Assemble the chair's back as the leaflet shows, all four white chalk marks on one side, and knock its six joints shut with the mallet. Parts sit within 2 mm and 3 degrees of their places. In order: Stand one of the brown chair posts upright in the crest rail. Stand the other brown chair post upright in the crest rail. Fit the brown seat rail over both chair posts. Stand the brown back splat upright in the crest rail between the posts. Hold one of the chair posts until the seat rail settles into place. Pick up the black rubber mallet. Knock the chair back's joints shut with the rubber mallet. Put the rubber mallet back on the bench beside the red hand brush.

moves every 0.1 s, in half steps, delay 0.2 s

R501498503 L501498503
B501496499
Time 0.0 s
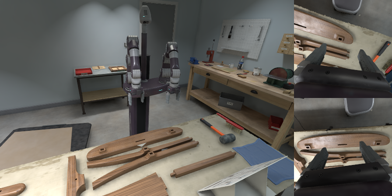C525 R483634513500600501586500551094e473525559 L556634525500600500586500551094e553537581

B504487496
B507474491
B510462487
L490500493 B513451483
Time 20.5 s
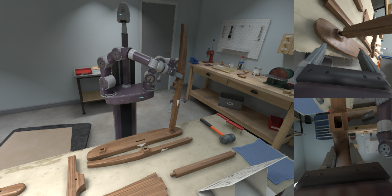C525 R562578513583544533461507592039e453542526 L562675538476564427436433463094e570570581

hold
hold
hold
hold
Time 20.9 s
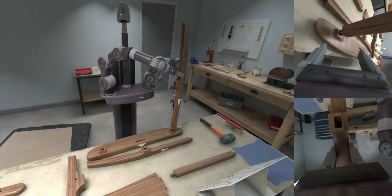C525 R563577514584544533461507592039e453542526 L562675538476564427436433463094e570570581

hold
R493494501
R492494503
hold
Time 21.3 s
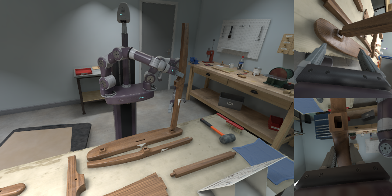C525 R563577514583544533461507592039e453542526 L562675538476564427436433463094e570570581

R493496501
hold
R494498499
R494500499
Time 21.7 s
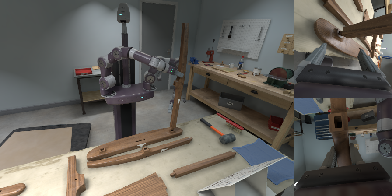C525 R563577514584544533461507592039e453542526 L562675538476564427436433463094e570570581

R494500499
R496500500
R494500499
R494500499
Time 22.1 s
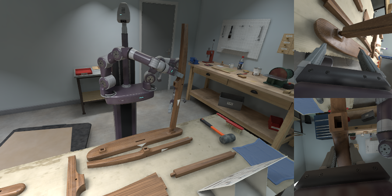C525 R563578514584544533461507592039e453543526 L562675538476564427436433463094e570570581

R494500499
R494502499
R490502498
R488502497
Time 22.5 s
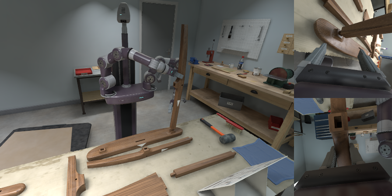C525 R562579513584543533461507592039e453543526 L562675538476564427436433463094e570570581

R488502497
R488502497
R486502496500498500500
R486502496499498497500
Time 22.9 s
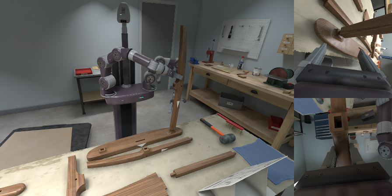C525 R561581513584543533461507592039e452543526 L562675538476564427436433463094e570570581

R487502499
R487502499
R488504497499500497500
R488504497
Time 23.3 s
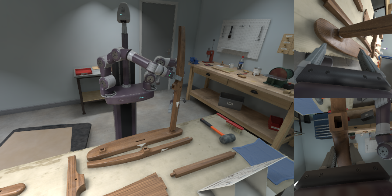C525 R559582512584542534460507591039e451544526 L562675538476564427436433463094e570570581

R490502498
R492504499499500497500
R494506499
R494506499
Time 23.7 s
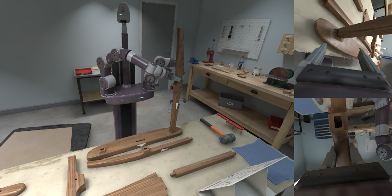C525 R558584511585541534460507591039e450544526 L562675538476564427436433463094e570570581

R496504500
R496502500
hold
R497496501
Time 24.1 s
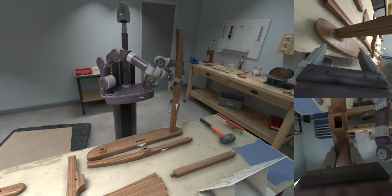C525 R557586511585540534460507591039e450545525 L562675538476564427436433463094e570570581

hold
R498496499
hold
hold
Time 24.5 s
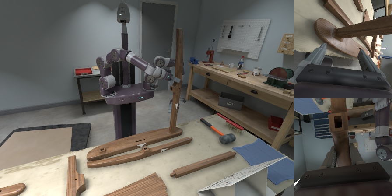C525 R558586511585540534460507591039e450545526 L562675538476564427436433463094e570570581

hold
R497498501500500500510
R497498501500500500503
R497500503 L495500502504498502500
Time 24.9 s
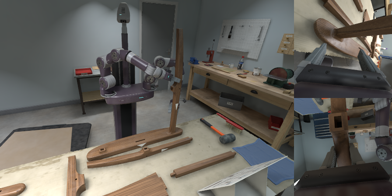C525 R558585511585540534460507591047e450545525 L562675538476564427436433463094e570570581

R497500503500500500496 L488502508508494506500
L478506510516488509500
R495498502 L471508512523484512500
R495498502498500499521 L466510509526484516500
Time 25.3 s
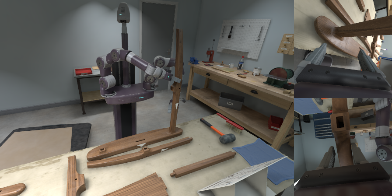C525 R558586512585540534460507591049e450545526 L560676539477567430440433456094e569568580

L463510506528482516500
R490496498 L467512501527480514500
R474488489 L480512500525478508500
R457486484498498499500e477482503 L494512499523474501500
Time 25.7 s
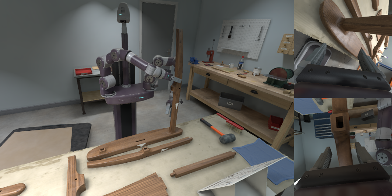C525 R557585512585541534460507591070e450544526 L553679540478577441455438436094e566565575

R448492480494496499500 L505512498523472497500
R448510480487494499500 L513512499523474492500
R456540481478490499500 L515512504522474490500
R463560480470486498500 L514512508523474488500
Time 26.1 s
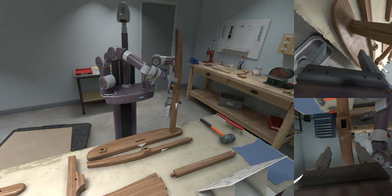C525 R547585507584541534458512590070e444542526 L554682540489587452469451419094e560563568

R467570481467484497500 L510512511524474489500
R467572481467484497500 L504510511526476490500
R467570479468486497500 L495508511527476492500
R466570479468486499500 L484504506528474495500
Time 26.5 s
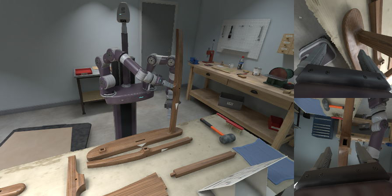C525 R540599503582547533449533579070e443545525 L556685542504594467483468407094e550561562

R467570481468486499500 L471504501527474498500
R467570481467486497500e500514496 L450502489524474504500e432500471
R467572479467486497500 L423502476521474511500e442500458
R467570479468486497500 L409502469519476517500
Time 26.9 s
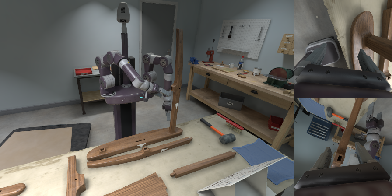C525 R533614499580553530442551563070e443549522 L550686541509599487501487401094e536561556

R467568479468486499500 L405502477522476516500
R467568479466484498500 L412500488525478513500
R469570480467484497500 L423498502527480509500
R469570480467486497500 L442496512529482504500
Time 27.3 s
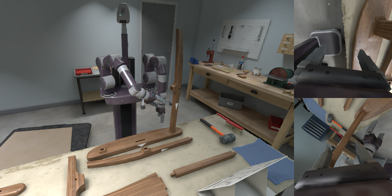C525 R527629494578558525437566542070e443555520 L531686536500600504519504402094e525561547

R467570479466486498500 L471492518527484492500
R467568479468486499500 L494490519525488482500
R469568480468486497500 L513488514522492475500
R469570480467486497500 L523486508516494472500
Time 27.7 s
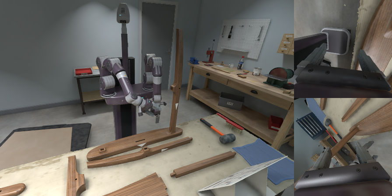C525 R520645490576561520436574518070e443563517 L524685539503597524531522408094e518562541

R469570480467486497500 L523488501511496474500
R470568478467486497500 L517490501506500481500
R470568478466486498500 L508494501
R469570480466486498500
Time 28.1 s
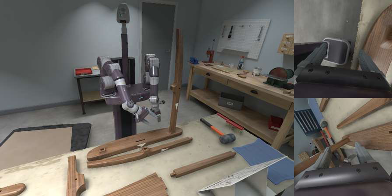C525 R514660485577563513438578493070e443571514 L528683540519592533538524411094e514563541

R469570480467486497500
R471562481468486497500
R474552484474488500500
R482534490483492499500
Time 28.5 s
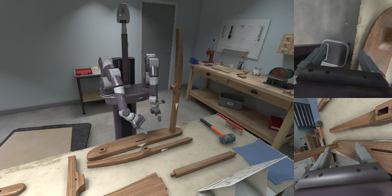C525 R508675481577563507442574468070e444579507 L528682540520592533538524411094e514563541

R491516496
R497502501496500500500
hold
hold
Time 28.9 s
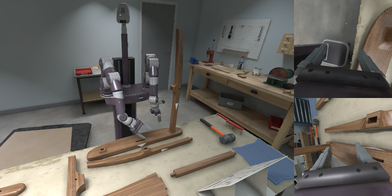C525 R505679479577564504443572460070e443582505 L528682540520592533538524411094e514563541

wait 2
Re523478456
R502500501 L499500502
hold
R502498501
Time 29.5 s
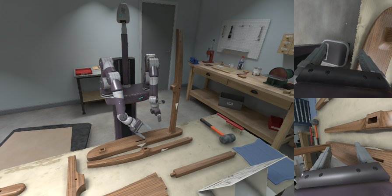C525 R506679479577564504443571459070e444582506 L528682540520592533538524411094e514563541

hold
Re523478456
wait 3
R499490502e502490496 L499490502e500492500
R499476502e502476496 L499476502e500478500
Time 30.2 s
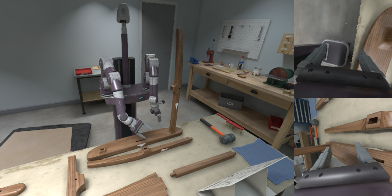C525 R506679479577564504443571459070e444582506 L528682540520592533538524411094e514563541

R499460502e501460498 L499460502e500462500
R499448502e500452500 L499448502e499452502
R499442502e499446502 L499444502e498446504
R499446502e499450502 L499448502e499450502
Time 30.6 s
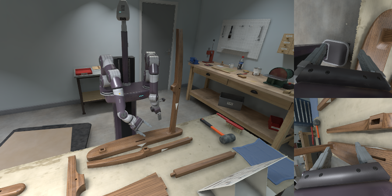C525 R506672479577564504443571459070e444574505 L528675540520592533538524411094e514556541

R499454502e500456500 L499454502e501456498
R499466502e502466496 L499466502e501466494
R500480500e502482496 L499482502e501482494
hold
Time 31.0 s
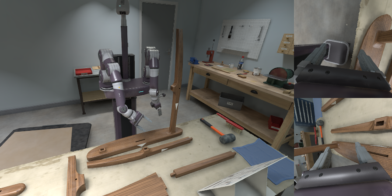C525 R506662479577564504443571459070e444564505 L528665540520592533538524411094e514546541

hold
hold
hold
B500500498
B500500491
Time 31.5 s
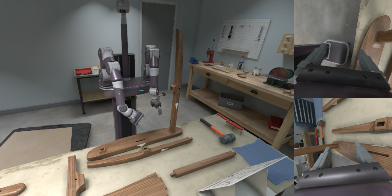C525 R506661479577564504443571459070e444564505 L528665540520592533538524411094e514546541

B500499481
B500499469
B500498458
B500498447
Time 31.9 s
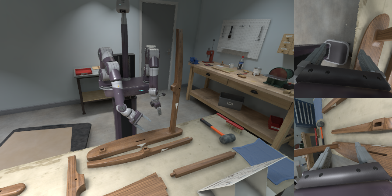C525 R502661477577564501441571462070e440564506 L527665537521592533535524409094e512546538

L499498502 B500498438
B500498432
B500497426
B500497423
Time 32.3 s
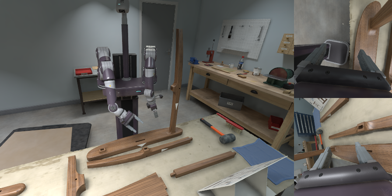C525 R485661471576564488436571472070e427564510 L519665526526592529519524405094e504546529

B500497421
B501497420
B501497423
B500497426
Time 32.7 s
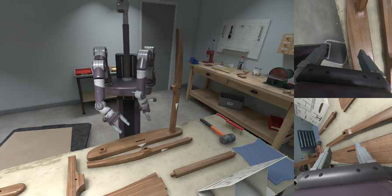C525 R459661468571564471431571487070e412564519 L505665514532592522497524403094e491546519

B500497431
B500498438
B500498447
B500498456
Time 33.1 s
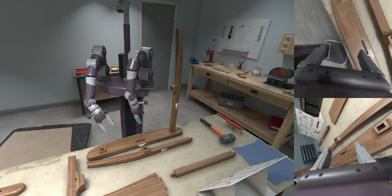C525 R435661470564564457430571502070e401564530 L490665505536592514476524406094e478546514

B500499468
B500499479
hold
hold
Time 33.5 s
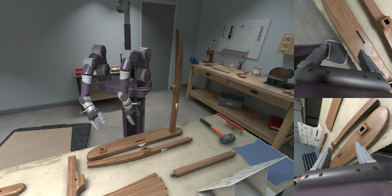C525 R422661473558564449431572510070e396564536 L481665501538592510465524409094e471546512

hold
hold
hold
L501512472496490498474
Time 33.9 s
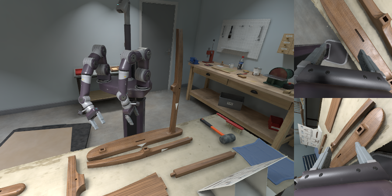C525 R421661474558564449431571511070e396564536 L480665501538592510465524410094e471546512

L499526441491476496500
L498540412488466493500
L499548391484460491500
L500552383482456492500
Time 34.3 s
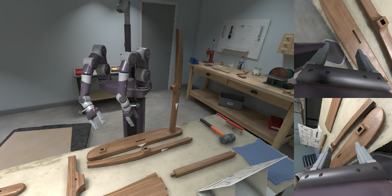C525 R421661474558564449431571511070e396564536 L480668493538592511476521405068e470552504

L500552383482456492500
L500552383482456492500
L499550386482458492500
L498544403483464493500e497570440
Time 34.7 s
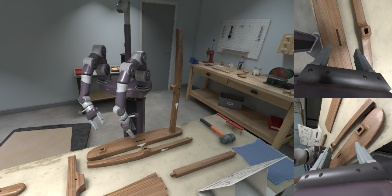C525 R421661474558564449431571511070e396564536 L480680468540590514508512401068e470569489

L499534426487472494500
L501518457491484496500
hold
hold
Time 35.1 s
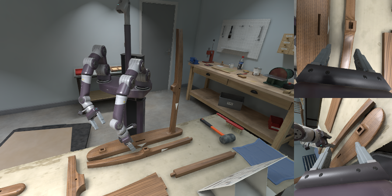C525 R421661473558564449431571511070e396564536 L480688449541590516532502405068e471582479

hold
hold
hold
L500498500
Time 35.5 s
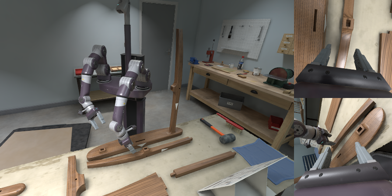C525 R422661474558564449431571511070e396564536 L480688449541590515533500406068e470582479

L498498499
hold
hold
hold
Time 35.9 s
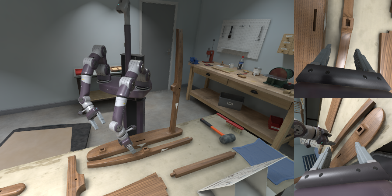C525 R422661474558564449431571511070e396564536 L480689448542590515533500406068e470582479

L507512503e501504487
L514526504e503512482
L522540505
L524548504
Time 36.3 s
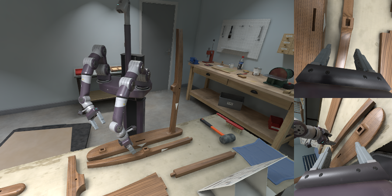C525 R422661474558564449431571511070e396564536 L481691448542590515533500406068e470583477

L526550505497498501500
L525550507
L522542505
L516534503
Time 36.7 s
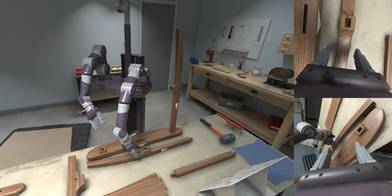C525 R422661474558564449431571511070e396564536 L487702449541590515534500406068e473592476

L508518501
hold
hold
L501496503500500500460
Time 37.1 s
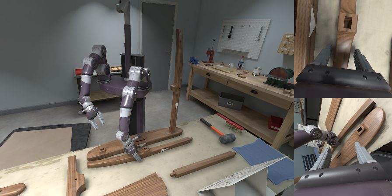C525 R422661474558564449431571511070e396564536 L489707449541590515534500406068e475596476

L501498503500500500460
L499498502500500500460
L500498500500500500490
L500498500500500500490
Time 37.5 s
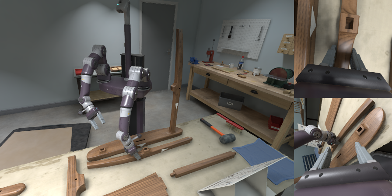C525 R422661474558564449431571511070e396564536 L489707450541590515534500406043e475596476

L500498500500500500490
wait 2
L500498500500500500510
L500498500500500500508
hold
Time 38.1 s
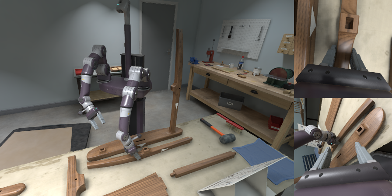C525 R422661474558564449431571511070e396564536 L489707449541590514534499406053e475596476

hold
L499496502
L499494502
L499492502
hold
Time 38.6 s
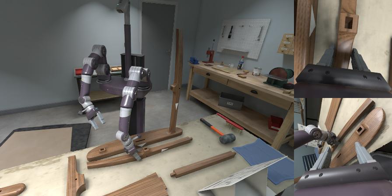C525 R422661474558564449431571511070e396564536 L489707449541590515534500406051e475596476

hold
L501500503500500500460
L501500503500500500460
L501498503500500500460
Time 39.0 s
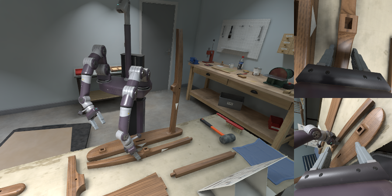C525 R422661474558564449431571511070e396564536 L489706449541590515534500406051e475596476

L501500503
hold
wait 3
R501498503500500500524 L481478488498500506500
R499502502 L462454473494500513500
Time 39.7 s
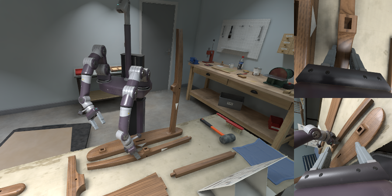C525 R422661474558564449431571511070e396564536 L489706449541590515534500406039e475595476

R490518502493498501500 L440422461490500518500
R479540504484496502500e480544485 L429398463489500519500
R470560504478496501500e468562469 L426386464489500519500
R463574504475496502500e460576461 L429386467489500521500
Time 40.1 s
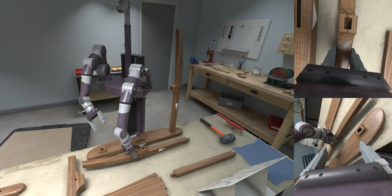C525 R421664473558562448430571508094e394568535 L480696444532594510534498406039e473582476

R466568503477496503500 L432388471489500521500
R473554502481498505500e469564480 L433382469486498522500
R485528504e484534491 L438378473486498522500
R496510505497500501500 L441376475485498524500
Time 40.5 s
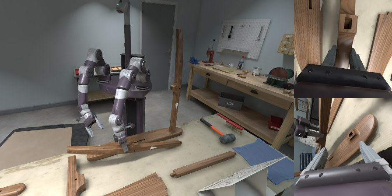C525 R414678473559554440429571494094e387583529 L465673437515599501535496406039e472562481

L443374476484500526500
L447374477484498526500
L449370476483498530500
L454368480482498532500
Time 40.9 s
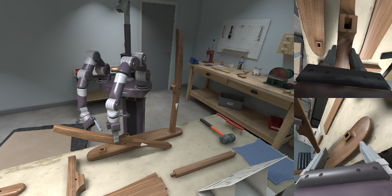C525 R413681473559552439429570491094e386584529 L453649431496599490537492407039e474545489

L460366483481498535500
L465368485480498537500
L474376489482500538500
L482382490482500538500
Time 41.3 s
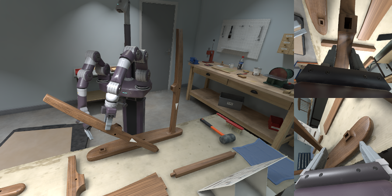C525 R413681473559553439429570491094e386584529 L443623427473593477541490409039e479532499

L489382495481500540500
L492374499481502540500
L491366507482504538500
L483366519484504537500
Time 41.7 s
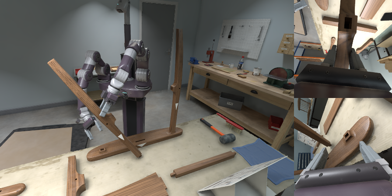C525 R413681473559553439429570491094e386584529 L439599426447577466544491411039e486526509

L467382547485504535500
L453406573484504532500
L456444603486506527500e510454578
L466476616491508520500
